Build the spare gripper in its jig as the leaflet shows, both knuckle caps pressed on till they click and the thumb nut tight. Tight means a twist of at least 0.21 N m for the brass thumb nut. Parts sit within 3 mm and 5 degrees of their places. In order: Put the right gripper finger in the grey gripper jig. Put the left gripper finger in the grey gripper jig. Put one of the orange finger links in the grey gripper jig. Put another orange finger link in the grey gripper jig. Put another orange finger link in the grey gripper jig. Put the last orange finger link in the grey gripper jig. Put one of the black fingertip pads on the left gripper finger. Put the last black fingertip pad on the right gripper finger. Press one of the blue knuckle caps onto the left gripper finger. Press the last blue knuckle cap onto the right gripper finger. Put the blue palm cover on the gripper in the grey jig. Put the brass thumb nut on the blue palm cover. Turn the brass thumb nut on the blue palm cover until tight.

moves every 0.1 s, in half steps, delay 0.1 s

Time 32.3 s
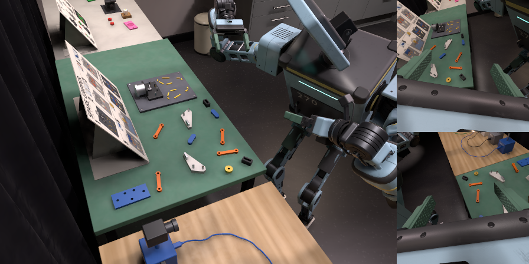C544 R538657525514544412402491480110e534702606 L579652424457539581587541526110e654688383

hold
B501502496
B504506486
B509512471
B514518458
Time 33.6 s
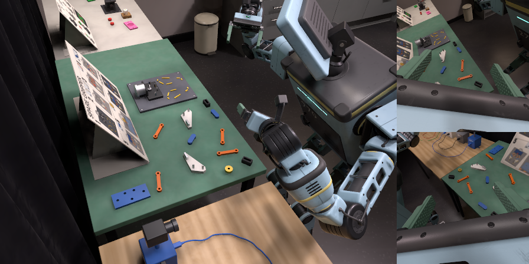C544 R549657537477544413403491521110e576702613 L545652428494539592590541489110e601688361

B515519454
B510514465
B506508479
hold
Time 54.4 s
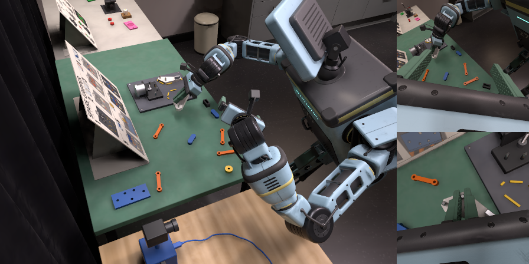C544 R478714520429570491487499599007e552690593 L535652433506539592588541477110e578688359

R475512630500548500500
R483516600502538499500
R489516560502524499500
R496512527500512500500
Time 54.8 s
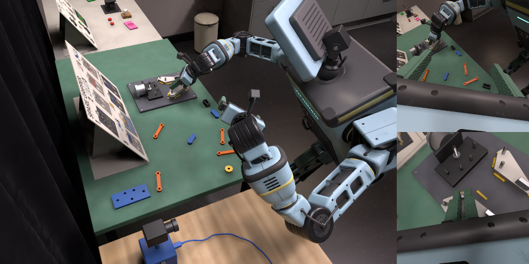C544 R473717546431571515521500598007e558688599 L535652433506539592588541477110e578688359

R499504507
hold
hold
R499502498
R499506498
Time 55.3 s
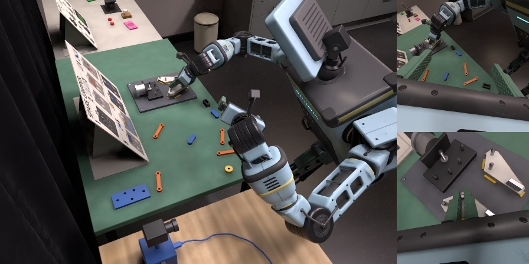C544 R472719550432571519526500597007e559689599 L535652433506539592588541477110e578688359

R499510498500502500500
R501510497
R501510497
R500510500
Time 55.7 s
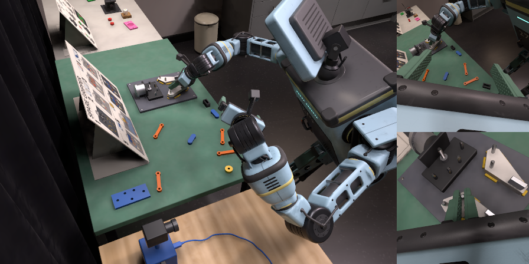C544 R472721549432571519527500596007e559689599 L535652433506539592588541477110e578688359

R500510500
R500508500
hold
hold
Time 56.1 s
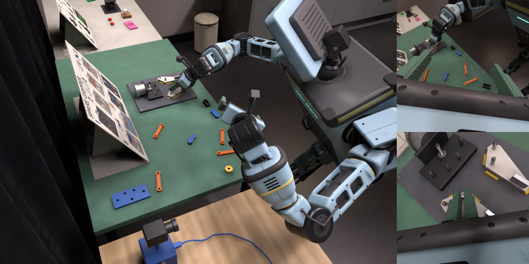C544 R472723549432570519527500596007e559690599 L535652433506539592588541477110e578688359

R500502500500500500519
hold
hold
hold
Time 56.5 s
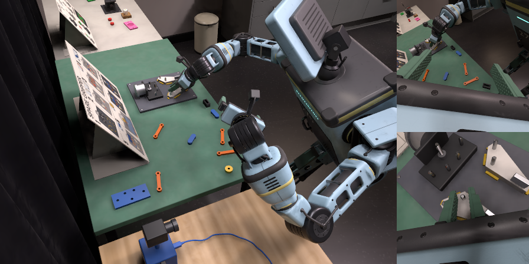C544 R472723549432570519527500596026e559690599 L535652433506539592588541477110e578688359

R502498499
R502480499
R499456498500498500500
R499452478501484502500
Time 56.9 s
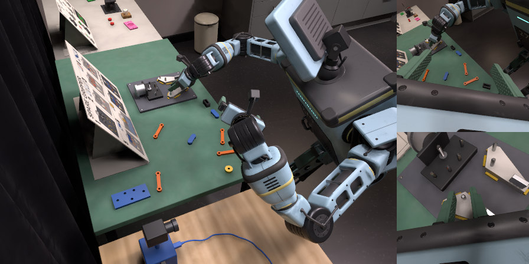C544 R472720549432570519527500596026e559690599 L535652433506539592588541477110e578688359

R502466449501466502500e499484503
R502480428498454501500e499486503
R504484418498446501500
R505488416500442500500
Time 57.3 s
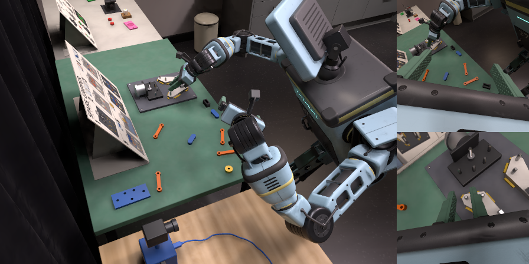C544 R473713537428570500500500600026e558687599 L535652433506539592588541477110e578688359

R504490414500442500500
R495494414498442501500
R487498416498442501500
R481504419499442503500
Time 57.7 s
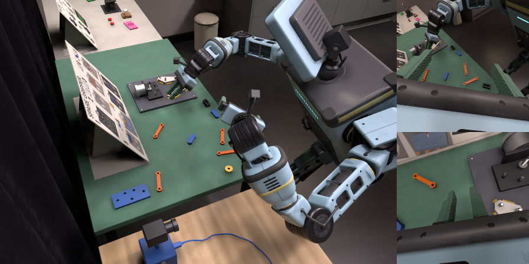C544 R472712519435570470458500591026e556687597 L535652433506539592588541477110e578688359

R478508421499442503500
R477510424498442501500
R477512424498442501500
R478518426498442501500
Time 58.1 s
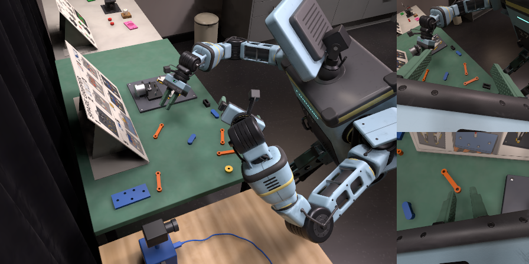C544 R468713502454569445423500564026e548690588 L535652433506539592588541477110e578688359

R481526426496444502500
R485534442499454503500
R492538464499470503500
R496524484498484501500
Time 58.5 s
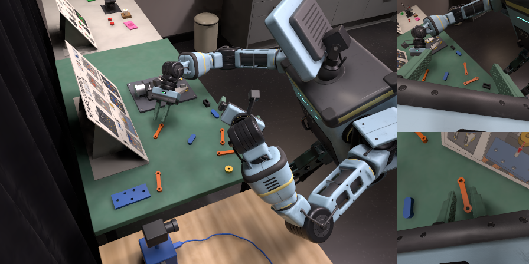C544 R464719488476568431405499532026e539694573 L535652433506539592588541477110e578688359

R500510496
hold
hold
R497516495503502501500
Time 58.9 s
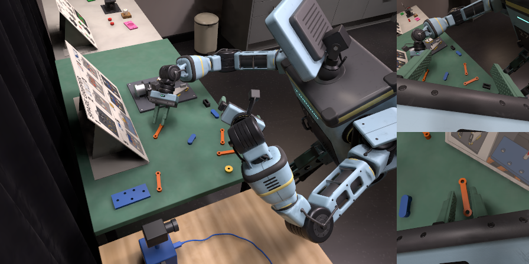C544 R464722486480568429404499527026e538696570 L535652433506539592588541477110e578688359

R496532488
R497536486
R497530490
R499518494
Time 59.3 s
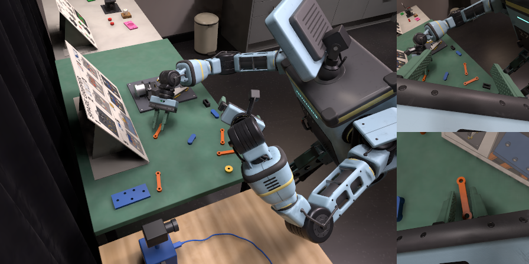C544 R463728484479568430404499528026e537698568 L535652433506539592588541477110e578688359

hold
hold
hold
R499500503500500500474
hold
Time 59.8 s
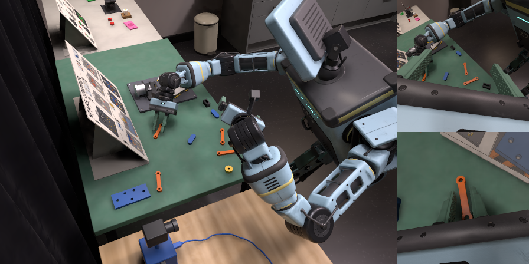C544 R463729483479568430404499528026e537699567 L535652433506539592588541477110e578688359

R500500500
hold
hold
hold
R500490500
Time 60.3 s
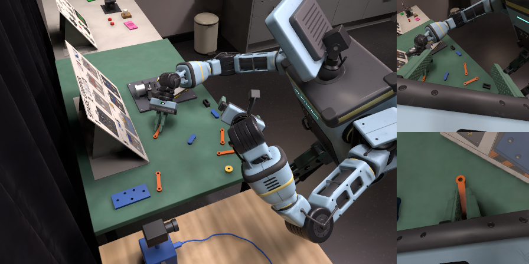C544 R463729484479568430404499528012e538699567 L535652433506539592588541477110e578688359

R500476500e496482505
R499454507500502500500
R499432519500504500500
R498424542500508500500
